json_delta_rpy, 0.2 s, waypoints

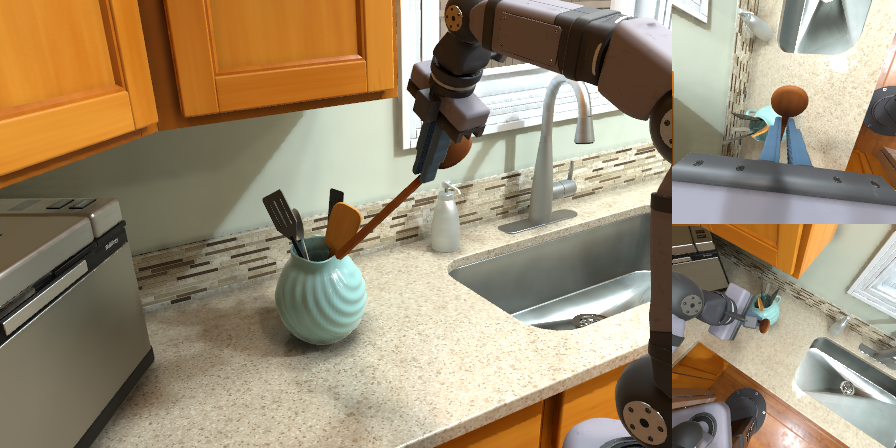R 380 -297 363, 30 -40 -87, -66 57 -49, 10. Camera 213 564 621, 33 -87 -37, -94 -33 -6

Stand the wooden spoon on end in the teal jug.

{"arm": {"position": {"x": 47.5, "y": 16.1, "z": 32.3}, "rotation": {"roll": -8.5, "pitch": 4.4, "yaw": 2.9}, "grip": 0.00}}
